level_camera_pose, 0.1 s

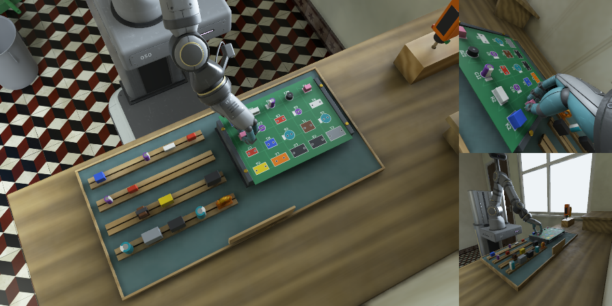R 33 740 352, 10 99 -3, 69 -9 -72, 4, tips 13 31 104, 20 47 104, 5 49 106. Base. Camera 796, 0 92 38, 100 -1 0
R508685338510599497569491428004t500500500i500500500m500500500 B500500500

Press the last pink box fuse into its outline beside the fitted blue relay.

R508685338510599497569491428007t500498500i500502501m500502500
